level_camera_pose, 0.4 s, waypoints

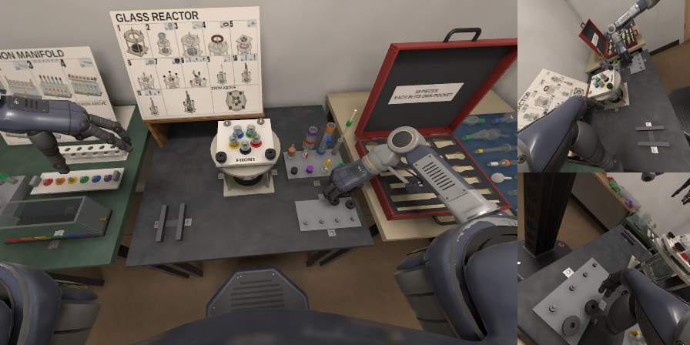R 256 584 284, 0 100 0, -97 0 -26, 39, tips 15 20 125, 24 74 126, 6 74 126, -10 40 66, -21 39 60. L -322 318 241, 0 100 0, -86 0 -51, 96, tips 15 11 123, 24 -105 124, 6 -105 125, -10 -40 66, -22 -39 59. Base. Camera 612, 0 84 54, 100 0 0
R564646321500600500403500474039t500500500i500500500m500500500r500500500l500500500 L419580310500600500414500449096t500500500i500500500m500500500r500500500l500500500 B500500500

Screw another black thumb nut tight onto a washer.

R564651321500600500403500474037i500499500m500499500 L420580310500600500414501449096i500500501m501499500r500500499
